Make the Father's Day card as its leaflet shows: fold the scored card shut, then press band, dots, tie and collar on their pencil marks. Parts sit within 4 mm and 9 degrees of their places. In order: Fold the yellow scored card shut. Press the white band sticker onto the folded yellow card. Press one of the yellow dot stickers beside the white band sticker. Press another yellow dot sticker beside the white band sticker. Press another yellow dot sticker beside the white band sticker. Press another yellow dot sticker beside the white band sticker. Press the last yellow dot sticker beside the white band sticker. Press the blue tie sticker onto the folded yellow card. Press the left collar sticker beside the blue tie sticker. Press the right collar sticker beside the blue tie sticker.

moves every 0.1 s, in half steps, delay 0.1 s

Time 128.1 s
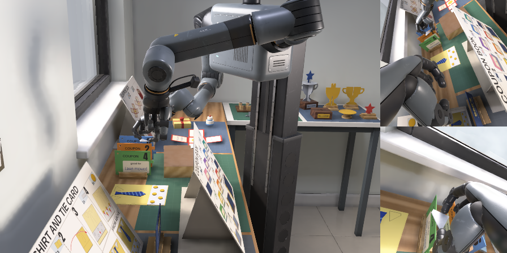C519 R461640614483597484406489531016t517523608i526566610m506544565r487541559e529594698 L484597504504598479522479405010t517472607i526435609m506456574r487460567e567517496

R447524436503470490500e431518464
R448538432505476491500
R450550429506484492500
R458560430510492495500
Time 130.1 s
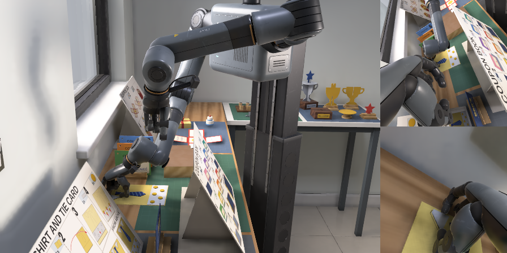C519 R439680576500600500402500522016t516523608i526566609m506544565r487541559e496601650 L484597504504598479522479405010t517472607i526435609m506456574r487460567e567517496

hold
hold
R500508503
R500504503t502501499m500501500r500501499
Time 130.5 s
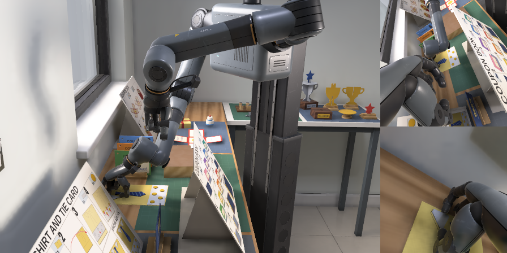C519 R439680576499600500402499522016t516523608i526567609m506544565r487541559e496601649 L484597504504598479522479405010t517472607i526435609m506456574r487460567e567517496

R500502503
R500498503
R502494501
R500492500
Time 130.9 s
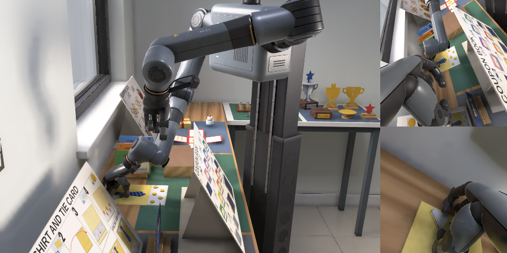C519 R439680576500600500402500522017t518522608i526566609m506545565r487542558e496601650 L484597504504598479522479405010t517472607i526435609m506456574r487460567e567517496

R500494500
hold
hold
R501502498500502500500
R503504497
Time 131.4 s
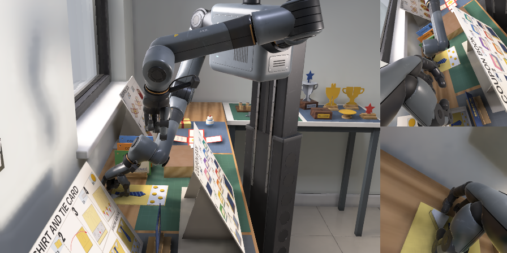C519 R439679576500600500402500522017t518522608i526566609m506545565r487542558e496601650 L484597504504598479522479405010t517472607i526435609m506456574r487460567e567517496

R503510497
R501516498
R503512500
R502512501
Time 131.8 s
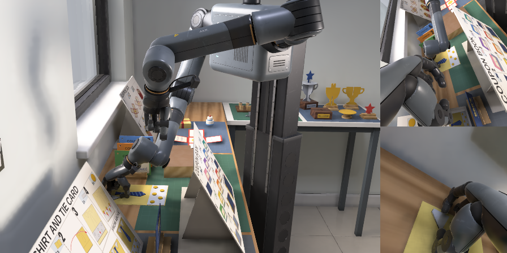C519 R440680575499600500403499523017t518522608i526566609m506545565r487542558e496601649 L484597504504598479522479405010t517472607i526435609m506456574r487460567e567517496

hold
R503512500 L498502496
Rt500502500i500496499
R503510500t500501500i500498500 L498500499
R503508500t500499500i500501500
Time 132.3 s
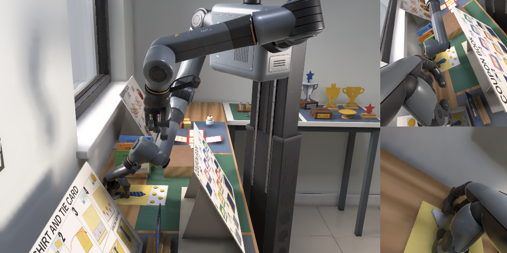C519 R440680575499600500403499523017t518523607i526567609m506545565r487542558e496601649 L485597504504598479522479405010t517472607i526435609m506456574r487460567e567517496

R500506500t500498500i500501500
R500504500t500497500i500502500
R503502500t500496501i500503501
R502502501t500496501i500505501 L499500502
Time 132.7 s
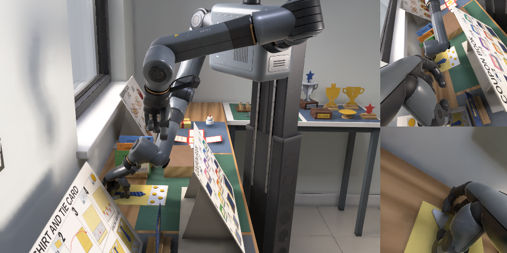C519 R440680575500600500403500523018t518521607i526567608m506545565r487542558e496601649 L484597504504598479522479405010t517472607i526435609m506456574r487460567e567517496

R502500501t500496501 L499500502
Ri500504501
R500496503t500497500
R499492502
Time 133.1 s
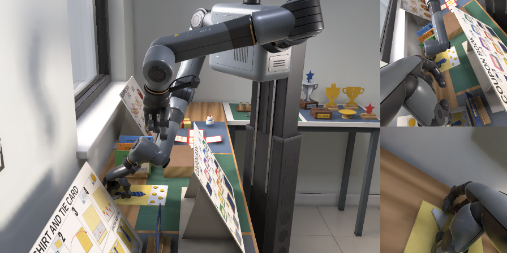C519 R440680575500600500403500523024t518517608i526571609m506545565r487542558e496601649 L484597504504598479522479405010t517472607i526435609m506456574r487460567e567517496

R500492500t500501500i500502500m500499502r500499502
Rt500503500i500501500m500499505r500499505
R500500500m500499507r500498506
Rm500500506r500499505
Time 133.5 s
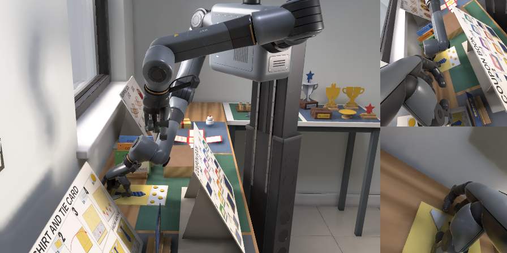C519 R440679575500600500403500523024t518518608i526573609m506544569r487541561e496601650 L484597504504598479522479405010t517472607i526435609m506456574r487460567e567517496

R504500498498502499500m500500504r500499504
R518498494497502492500m500500503r500500503
R531500492496500486500e498500506
R524506494e488496505
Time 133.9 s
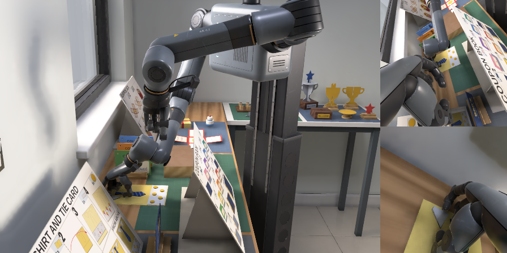C519 R443679574504600499403504524023t518519608i526573609m506544574r487540566e497601650 L484597504504598479522479405010t517472607i526435609m506456574r487460567e567517496

R508510497e487496500
R500510500
R502508501
R502506501500500497500
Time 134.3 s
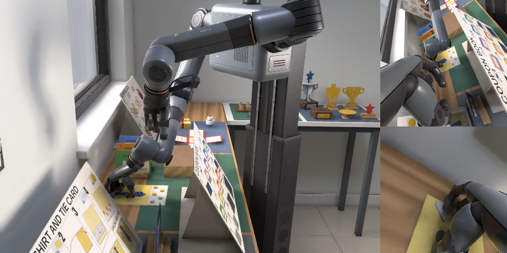C519 R444679574506600498403506524022t518519608i526573608m506544575r487540567e495600650 L484597505504598479522479405010t517472607i526435609m506456574r487460567e567517496

R503506500 L500500497
R503504500
R503488500
R505466504i500500502
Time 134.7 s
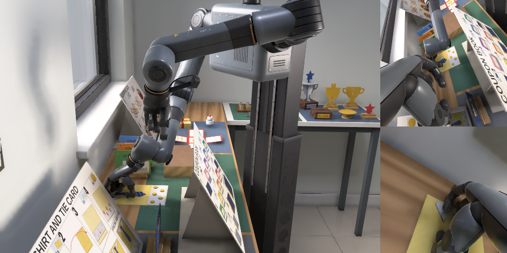C519 R445679574506600498403507524023t518519608i526573609m506544575r487540567e495601651 L484597504504598479522479405010t517472607i526435609m506456574r487460567e567517496

R516440521500506497500i500500501
R530424542498512496500i500499500
R538418551498514496500i500500499e526508559
R541420554498514496500e526504556 L500498503
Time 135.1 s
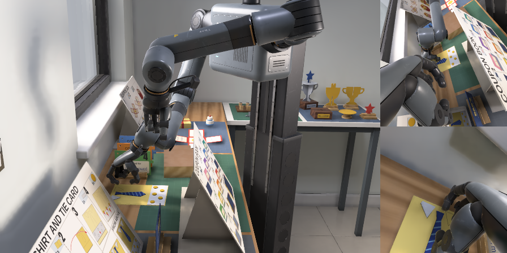C519 R450663581509600496405510531022t518519608i526573609m506544575r487540567e500602662 L484597504504598480522479405010t517472607i526435609m506456574r487460567e567517496

R544422553500512497500 L499500502
R547426553501510498500
R553432555503506500500
R560436556503504503500
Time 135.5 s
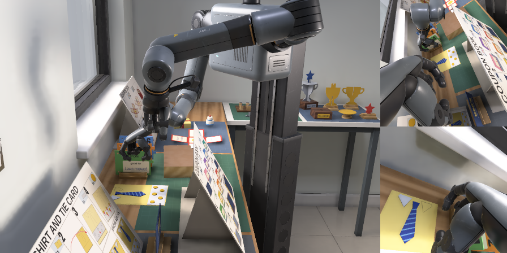C519 R459648592509599494408511537023t518519608i526573609m506544575r487540567e505603671 L484597504504598480522479405010t517472607i526435609m506456574r487460567e567517496

R572446554503500505500e535492554
R583462550505494510500e533488557
R591482544507490514500e534484558
R598500536505488515500e551482551
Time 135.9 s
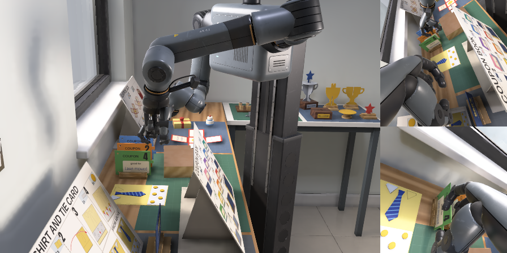C519 R475638604503600496407505536023t518519608i526573609m506544575r487540567e514601683 L484597504504598480522479405010t517472607i526435609m506456574r487460567e567517496

R601514536505486515500e581478550
R599522538505484512500e581472550
R594530544504486511500
R584536556502488507500
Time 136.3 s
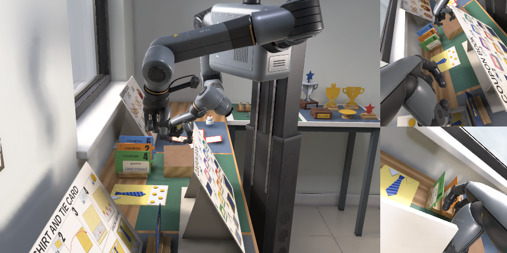C519 R496641612493600499404493526023t518519608i526573609m506544575r487540567e528596695 L484597504504598480522479405010t517472607i526435609m506456574r487460567e567517496

R568536568502490504500 L499500502
R554538578502492501500e497446568
R539536586500492497500e483442567
R527534592501494496500e477436567
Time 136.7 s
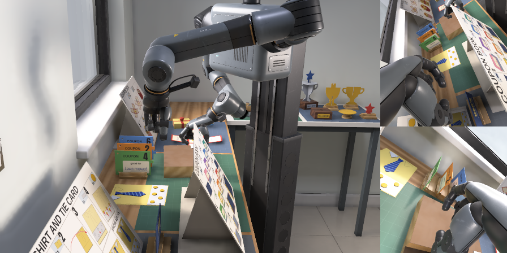C519 R510649628489599500402490518023t518519608i526573609m506544575r487540567e531586709 L484597504504598479522479405010t517472607i526435609m506456574r487460567e567517496

R516534595500496494500e471432559
R506534597501496493500e466430552
R498532598501496493500e461430546
R491530597501498493500e455434538
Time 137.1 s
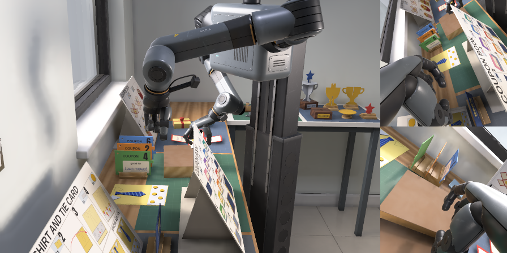C519 R513657649494600499401494514023t518519608i526573609m506544575r487540567e525571722 L484597504504598479522479405010t517472607i526435609m506456574r487460567e567517496

R486530596502498491500
R484526589502496491500
R487516555
hold
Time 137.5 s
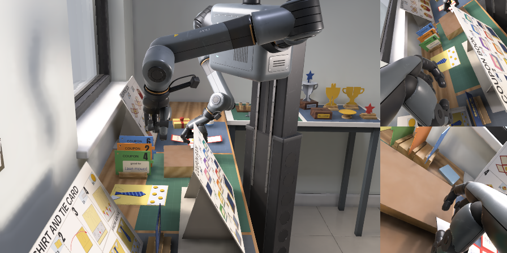C519 R510663669500600500401500512023t518519608i526573609m506544575r487540567e514555730 L484597504504598479522479405010t517472607i526435609m506456574r487460567e567517496

R502500501
hold
R500502500
R500514500
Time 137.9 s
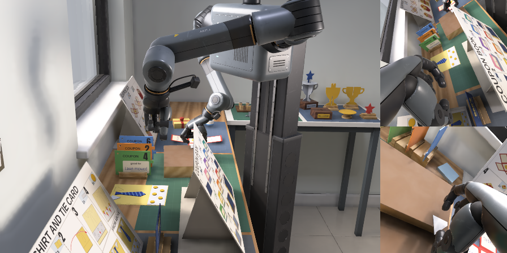C519 R511663670500600500401500512023t518519608i526573609m506544575r487540567e514555730 L484597504504598479522479405010t517472607i526435609m506456574r487460567e567517496

R500526500
R500526500498498499500
R500520500
R500512500500500500500
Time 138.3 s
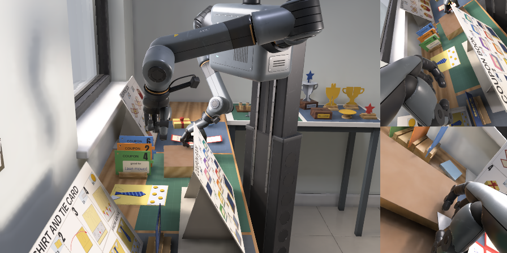C519 R511668670500600500401500511023t518519608i526573609m506544575r487540567e515558729 L484597504504598479522479405010t517472607i526435609m506456574r487460567e567517496

hold
R503504500
hold
Rt500503500i500498502
R503502500t500505500i500496501
R503500500t500502500
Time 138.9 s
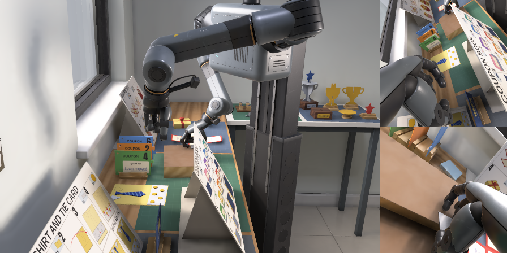C519 R510669670499600499401499511022t518520608i526573608m506544575r487540567e516559728 L484597504504598479522479405010t517472607i526435609m506456574r487460567e567517496

R503500500t500499500i500495501
Ri500495501
Ri500495500
Ri500495500
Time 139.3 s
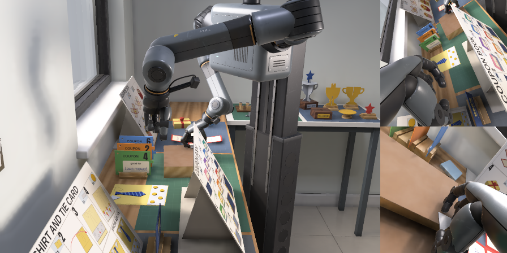C519 R510668670500600500401500511019t518520608i526567609m506544575r487540567e516559729 L484597504504598479522479405010t517472607i526435609m506456574r487460567e567517496

Ri500495500
Ri500495500
Rt500501500i500499500
R503500500t500504499i500497498m500500498r500500499
R503496500m500500497r500500497
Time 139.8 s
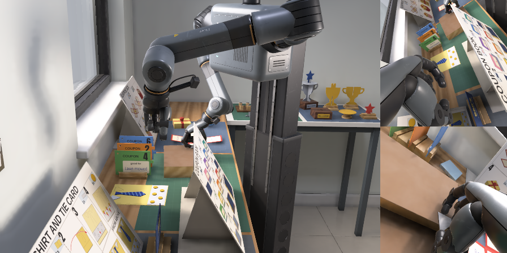C519 R510668670500600500401500511018t518520608i526564609m506544575r487540567e516559729 L484597504504598479522479405010t517472607i526435609m506456574r487460567e567517496

R503490500t500504499i500496498
R500484500i500495498m500500497r500500497
R498482499m500500497r500500497
R498488499m500500497r500500497
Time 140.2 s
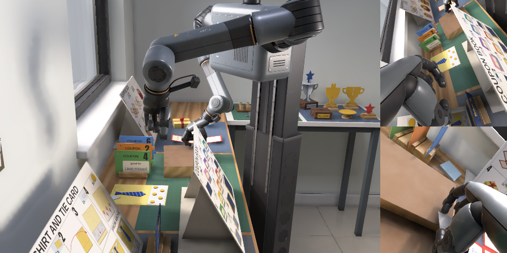C519 R511665669500600500401500511016t517522608i526566609m506544571r487540563e515557729 L484597504504598479522479405010t517472607i526435609m506456574r487460567e567517496

R499496502m500500497r500500497
hold
Rm500500497r500501498
R501498496502502501500
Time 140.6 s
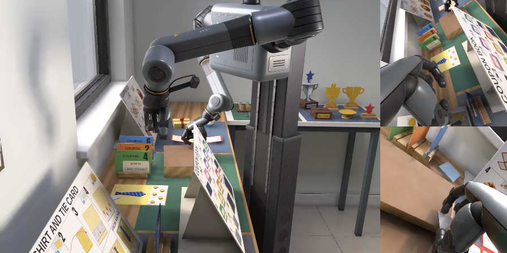C519 R511665670500600500401500511016t517522608i526566609m506544568r487540560e515556729 L484597504504598479522479405010t517472607i526435609m506456574r487460567e567517496

R495486478502514507500
R488472456503526515500
R478466442504530520500e545558475
R467462437507530519500e540568466
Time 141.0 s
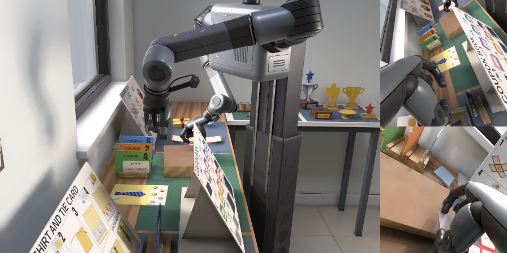C519 R508661663493600502403492525016t517522608i526566609m506544566r487541559e520561728 L484597504504598479522479405010t517472607i526435609m506456574r487460567e567517496

R451458434508528518500e534570458
R435456434508524518500e522572450
R426458436507518514500e506568447
R420460437505514510500e506562444
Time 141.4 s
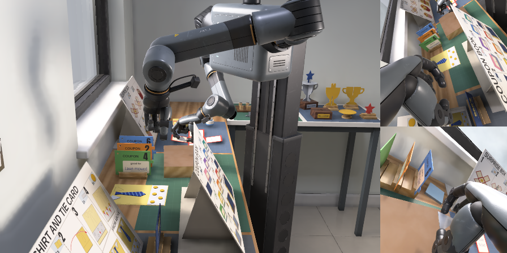C519 R496651649481598510412478542016t517522608i526566609m506544566r487541559e527576719 L484597504504598479522479405010t517472607i526435609m506456574r487460567e567517496

R419462438505508507500e524556441
R417464440e518552439
R417468440e502548439
R416470439498496499500e489546436
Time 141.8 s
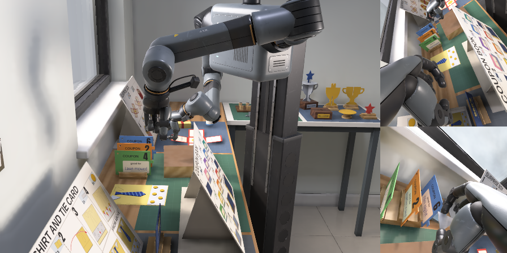C519 R478643636478597514415474546016t517522608i526566609m506544566r487541559e530589706 L484597504504598479522479405010t517472607i526435609m506456574r487460567e567517496

R416474436497492495500
R418478433495488490500
R423488427496486486500
R429500420494484482500
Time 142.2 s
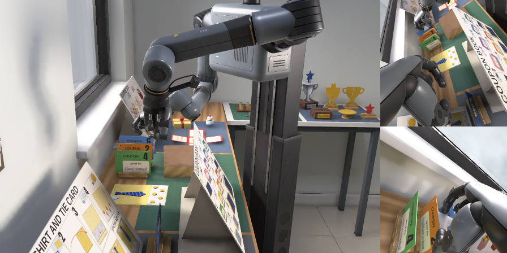C519 R457638619485598511410482540016t517522608i526566609m506544566r487541559e520600688 L484597504504598479522479405010t517472607i526435609m506456574r487460567e567517496

R438520418493482481500e443516438
R448540419492482482500e446510443
R459562428490484484500e458506451
R468578439493484486500
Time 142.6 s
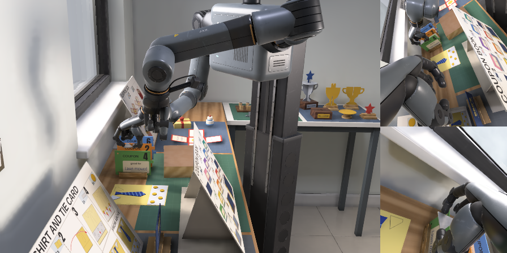C519 R447644602497600506404496529016t517522608i526566609m506544566r487541559e511602677 L484597504504598479522479405010t517472607i526435609m506456574r487460567e567517496

R475590452494488492500
R479598463493490499500
R480604475493492502500
R483598483493494505500e481498479
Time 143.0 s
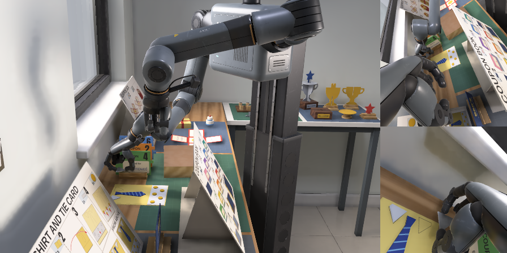C519 R442664591502600502402502520016t517522608i526566609m506544566r487541559e505603668 L484597504504598479522479405010t517472607i526435609m506456574r487460567e567517496

R491562495496496505500
R497522503
hold
hold
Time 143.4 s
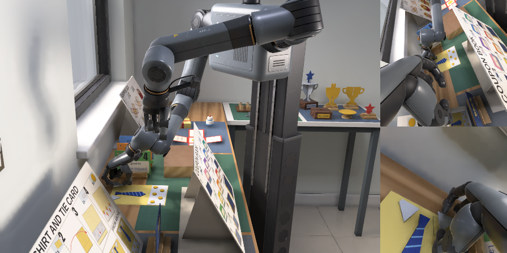C519 R440675589500600500402500518016t517522608i526566609m506544566r487541559e502603665 L484597504504598479522479405010t517472607i526435609m506456574r487460567e567517496

R502500501
hold
R502508501500502500500
R503522503500506500500
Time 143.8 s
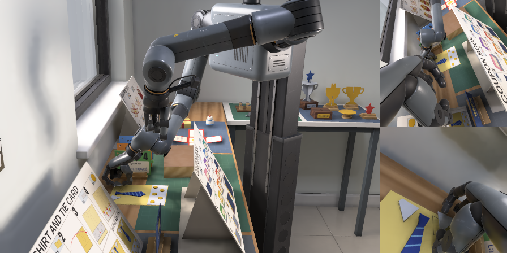C519 R440675590500600500402500518016t517522608i526566609m506544566r487541559e502603665 L484597504504598479522479405010t517472607i526435609m506456574r487460567e567517496

R504528501500506500500
R503526500500504500500
R500518500
hold
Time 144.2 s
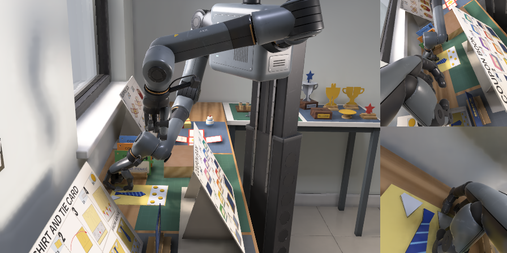C519 R440680590500600500402500521016t517522608i526566609m506544566r487541559e503603662 L484597504504598479522479405010t517472607i526435609m506456574r487460567e567517496

hold
hold
Rt501502499i499496499m500501499r500501499
Rt501501500i500499500m500501500r500500499
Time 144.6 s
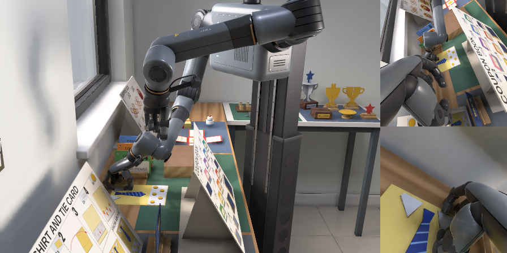C519 R440680590500600500402500521016t517522608i526566609m506544565r487542558e503603662 L484597504504598479522479405010t517472607i526435609m506456574r487460567e567517496

Rt500499500i500501500m500499500r500499500
Rt500498500m500499501r500499501
Rt500497500i500502500
Rt500496501i500504501
Rt500495501i500506501
Rt500495501i500506501
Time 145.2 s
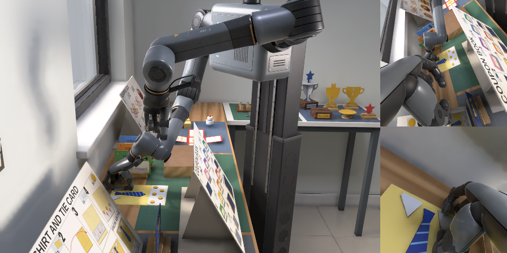C519 R440680590500600500402500521017t517521607i526567608m506543566r487541559e503603662 L484597504504598479522479405010t517472607i526435609m506456574r487460567e567517496

Rt500495501i500506501
Rt500495501
Ri500504501
R502504501
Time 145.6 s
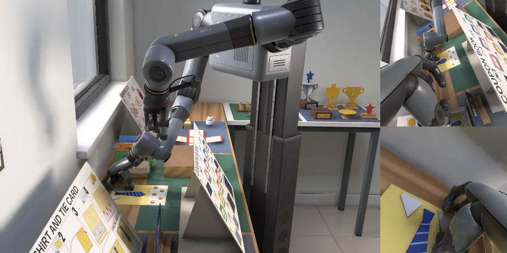C519 R440680590500600500402500521023t517518607i526572609m506543566r487541559e503603662 L484597504504598479522479405010t517472607i526435609m506456574r487460567e567517496

Rt500499500i500501500m500500509r500499508
R504502501t501502500i500497499m500500508r500499507
Rt501503500i500495499m500501503r500500502
R502500501m500500497r500500497
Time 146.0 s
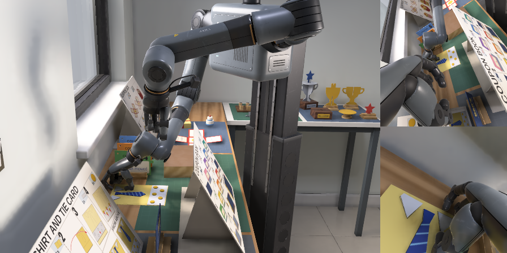C519 R440680590500600500402500521024t517517607i526573609m506543573r487540565e503603662 L484597504504598479522479405010t517472607i526435609m506456574r487460567e567517496

R502498501t500503500i500495499r500500497
R500494500i500496499m500500497r500500497
R499490502t499500500i500504501m500501505r500500505
Rr500500505
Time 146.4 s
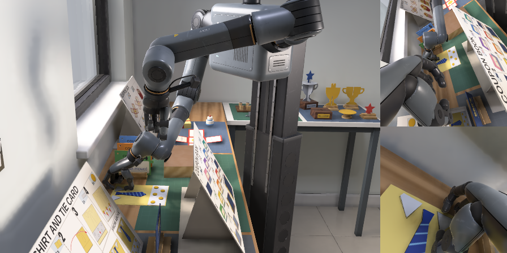C519 R441680590500600500402500521019t518520608i526568608m506543570r487540562e503603662 L484597504504598479522479405010t517472607i526435609m506456574r487460567e567517496

R500498500t500499500
hold
hold
hold
R522498505498500493500
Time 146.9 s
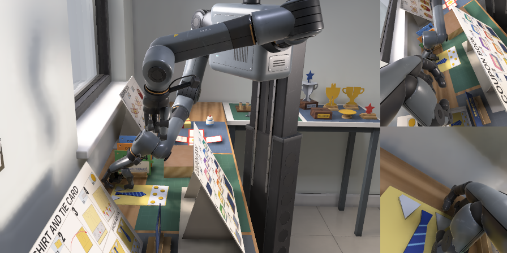C519 R440679590500600500402500521022t517520608i526573609m506544575r487540567e503603663 L484597504504598479522479405010t517472607i526435609m506456574r487460567e567517496

R541500511496500486500
R531506510498500490500
R510510503
hold
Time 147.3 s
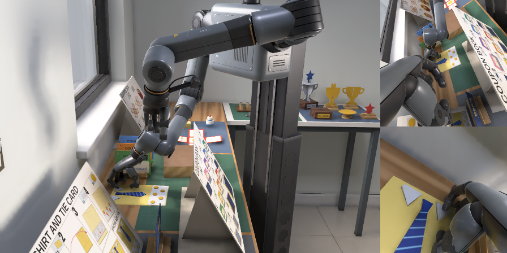C519 R446679591506600498403506521022t517520608i526573609m506544575r487540567e506604666 L484597504504598479522479405010t517472607i526435609m506456574r487460567e567517496

hold
hold
R503506500
R503502500
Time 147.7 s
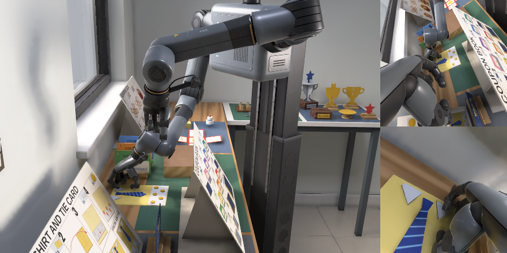C519 R446679591506600498403506521022t517520608i526573608m506544575r487540567e506604665 L484597504504598479522479405010t517472607i526435609m506456574r487460567e567517496

R503486500
R503464500500498497500
R507432501498498493500e500498521
R516406500498500487500e503500521
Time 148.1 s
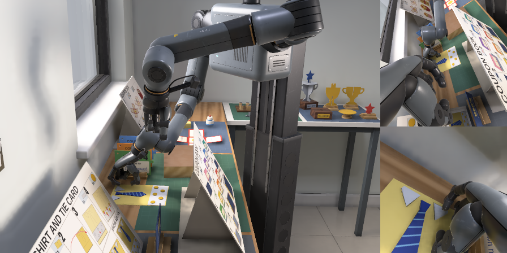C519 R447674591508600498402508521023t517520608i526573609m506544575r487540567e507604667 L484597504504598480522479405010t517472607i526435609m506456574r487460567e567517496

R528400501497500485500e512502513
R540402500497500485500e519502508
R552410500499500483500e523502504
R564416502499500483500e527502502
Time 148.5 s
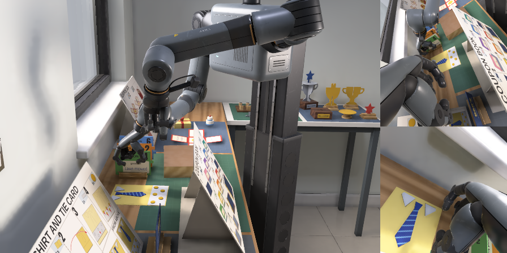C519 R454652592518598495404519521023t517520608i526573609m506544575r487540567e510604671 L484597504504598479522479405010t517472607i526435609m506456574r487460567e567517496

R578430504497500485500
R590446503497500485500
R597468504499500486500
R594486504499498489500
